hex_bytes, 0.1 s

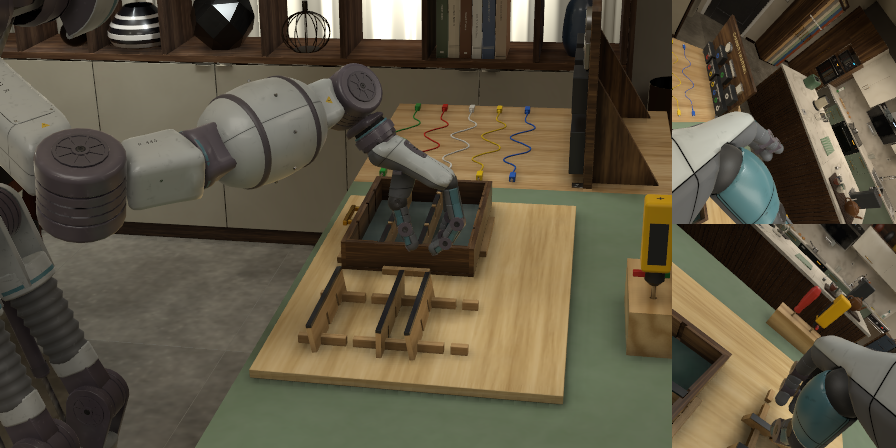R 113 683 1581, -2 99 -13, 98 0 -22, 18, tips 21 39 153, 29 77 154, 5 77 154. L 67 151 1801, 64 21 -74, -63 -40 -66, 119, tips 21 14 152, 30 -130 154, 6 -130 154. Camera 807, -1 38 92, 100 3 0

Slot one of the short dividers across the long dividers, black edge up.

7328178507FD86E80BD9E8008008008008008008008008008008007FF800800800000800800800800800800800800800
